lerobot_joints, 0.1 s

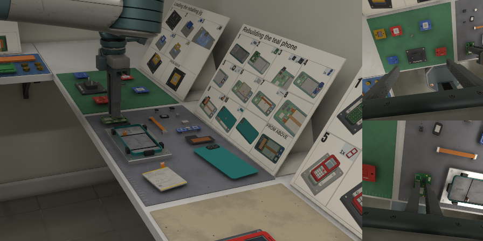R joints 85 19 -101 106 -98 79 -95, 532 -18 858, 0 0 -100, 6 -100 0, 14. L joints 99 48 -86 111 -80 98 -115, 555 248 1073, 0 0 -100, 0 -100 0, 128. Torso joints 713. Base. Camera 229 -1166 1314, 38 85 -38, 92 -39 4
{"right_j1.pos": 85.2, "right_j2.pos": 18.9, "right_j3.pos": -101.1, "right_j4.pos": 105.8, "right_j5.pos": -98.3, "right_j6.pos": 78.9, "right_j7.pos": -95.5, "right_grip.pos": 11, "left_j1.pos": 99.3, "left_j2.pos": 47.6, "left_j3.pos": -85.6, "left_j4.pos": 111.4, "left_j5.pos": -80.1, "left_j6.pos": 98.1, "left_j7.pos": -115.3, "left_grip.pos": 100, "t1.pos": 712.9, "forward.pos": 0.0, "left.pos": 0.0, "turn_left.pos": 0.0}

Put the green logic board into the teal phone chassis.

{"right_j1.pos": 85.0, "right_j2.pos": 18.9, "right_j3.pos": -101.2, "right_j4.pos": 105.8, "right_j5.pos": -98.4, "right_j6.pos": 78.8, "right_j7.pos": -95.5, "right_grip.pos": 11, "left_j1.pos": 99.3, "left_j2.pos": 47.6, "left_j3.pos": -85.6, "left_j4.pos": 111.4, "left_j5.pos": -80.1, "left_j6.pos": 98.1, "left_j7.pos": -115.3, "left_grip.pos": 100, "t1.pos": 712.9, "forward.pos": 0.0, "left.pos": 0.0, "turn_left.pos": 0.0}
